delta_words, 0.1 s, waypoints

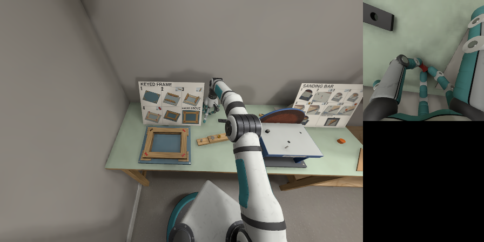R 205 716 623, -5 100 -5, -78 0 63, 22, tips 0 -19 147, 113 -36 129, 11 15 147, -11 15 147, -109 -35 133. Base. Camera 735, 0 80 60, 100 0 0

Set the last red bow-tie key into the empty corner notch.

R tipaway 0 close 16t500502500i499500501m498498500r502499499l496499496 B500500500
